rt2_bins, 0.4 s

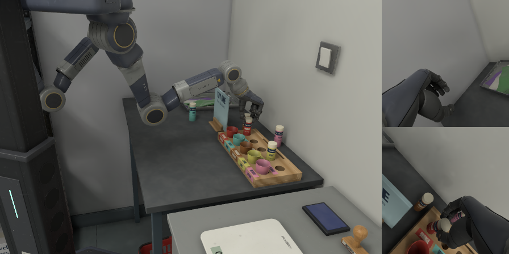R 423 -589 957, -4 -4 -100, 68 -73 0, 24, tips 16 27 124, 24 66 125, 6 65 125, -10 43 56, -22 42 51. L 567 -43 1111, 41 -21 -89, -91 -3 -41, 28, tips 15 -25 125, 21 -68 126, 4 -68 125, -12 -69 121, -27 -71 109. Base. Camera -696 -636 1451, 87 22 -44, 26 -97 3

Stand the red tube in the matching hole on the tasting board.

0 128 128 124 128 128 128 232 128 128 128 128 128 128 128 128 128 128 128 128 128 128 128 128 128 128 128 128 128 180 128 128 128 128 128 128 128 128 128 128 128 128 128 128 128 128 128 128
